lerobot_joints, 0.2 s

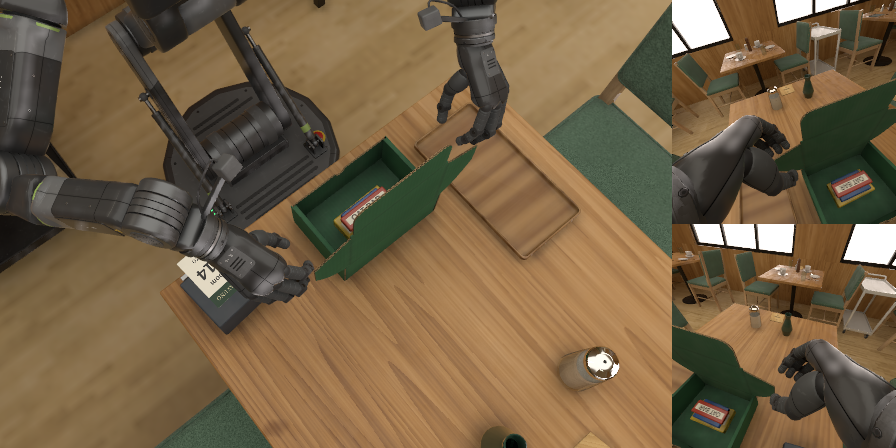R joints 52 46 -35 99 67 -69 45, 552 -196 1021, -1 53 -85, 100 1 0, 33, tips 15 23 124, 21 70 125, 4 71 125, -12 71 122, -27 73 109. L joints 65 47 -57 106 59 -66 61, 538 140 1006, 1 -41 -91, -100 0 -1, 33, tips 15 -23 125, 21 -71 125, 4 -71 125, -13 -72 121, -27 -73 109. Torso joints 311. Base. Camera 808 -311 1891, -28 21 -94, 63 78 -1
{"right_j1.pos": 52.2, "right_j2.pos": 46.4, "right_j3.pos": -34.8, "right_j4.pos": 99.2, "right_j5.pos": 66.8, "right_j6.pos": -68.7, "right_j7.pos": 44.7, "right_grip.pos": 34, "right_thumb_x.pos": 15.0, "right_thumb_y.pos": 22.8, "right_thumb_z.pos": 124.4, "right_index_x.pos": 21.0, "right_index_y.pos": 70.4, "right_index_z.pos": 125.4, "right_middle_x.pos": 4.0, "right_middle_y.pos": 71.0, "right_middle_z.pos": 124.9, "right_ring_x.pos": -12.5, "right_ring_y.pos": 71.4, "right_ring_z.pos": 121.7, "right_little_x.pos": -27.4, "right_little_y.pos": 73.2, "right_little_z.pos": 109.2, "left_j1.pos": 65.4, "left_j2.pos": 46.8, "left_j3.pos": -57.4, "left_j4.pos": 105.6, "left_j5.pos": 58.6, "left_j6.pos": -66.2, "left_j7.pos": 60.9, "left_grip.pos": 35, "left_thumb_x.pos": 15.1, "left_thumb_y.pos": -22.7, "left_thumb_z.pos": 124.5, "left_index_x.pos": 20.8, "left_index_y.pos": -70.6, "left_index_z.pos": 125.5, "left_middle_x.pos": 4.3, "left_middle_y.pos": -71.2, "left_middle_z.pos": 125.3, "left_ring_x.pos": -12.6, "left_ring_y.pos": -71.5, "left_ring_z.pos": 121.3, "left_little_x.pos": -27.4, "left_little_y.pos": -73.5, "left_little_z.pos": 108.7, "t1.pos": 310.6, "forward.pos": 0.0, "left.pos": 0.0, "turn_left.pos": 0.0}

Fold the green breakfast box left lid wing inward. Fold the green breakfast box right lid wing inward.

{"right_j1.pos": 52.1, "right_j2.pos": 42.3, "right_j3.pos": -37.1, "right_j4.pos": 96.8, "right_j5.pos": 62.3, "right_j6.pos": -66.6, "right_j7.pos": 45.8, "right_grip.pos": 34, "right_thumb_x.pos": 15.1, "right_thumb_y.pos": 22.6, "right_thumb_z.pos": 125.0, "right_index_x.pos": 20.9, "right_index_y.pos": 70.4, "right_index_z.pos": 125.1, "right_middle_x.pos": 4.0, "right_middle_y.pos": 70.6, "right_middle_z.pos": 125.4, "right_ring_x.pos": -12.5, "right_ring_y.pos": 71.4, "right_ring_z.pos": 121.8, "right_little_x.pos": -27.3, "right_little_y.pos": 73.0, "right_little_z.pos": 109.2, "left_j1.pos": 62.4, "left_j2.pos": 48.7, "left_j3.pos": -54.5, "left_j4.pos": 97.9, "left_j5.pos": 66.5, "left_j6.pos": -58.2, "left_j7.pos": 52.5, "left_grip.pos": 35, "left_thumb_x.pos": 15.2, "left_thumb_y.pos": -23.1, "left_thumb_z.pos": 124.9, "left_index_x.pos": 20.8, "left_index_y.pos": -70.5, "left_index_z.pos": 125.5, "left_middle_x.pos": 4.2, "left_middle_y.pos": -71.1, "left_middle_z.pos": 125.3, "left_ring_x.pos": -12.7, "left_ring_y.pos": -71.8, "left_ring_z.pos": 121.3, "left_little_x.pos": -27.4, "left_little_y.pos": -73.3, "left_little_z.pos": 108.7, "t1.pos": 310.6, "forward.pos": -0.1, "left.pos": 0.0, "turn_left.pos": 0.0}
